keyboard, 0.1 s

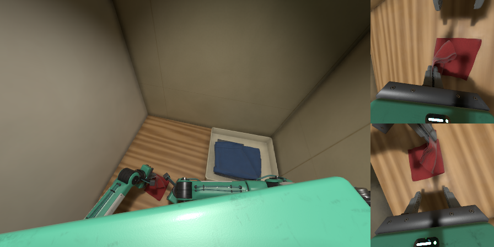R -69 834 181, -32 93 18, 49 0 87, 60. L -187 837 269, 34 88 32, -43 45 -78, 2. Base. Head -9 52. Camera 905, 0 79 62, 100 0 0

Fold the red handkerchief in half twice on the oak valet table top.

L> d2 r5 w3 k1 z2
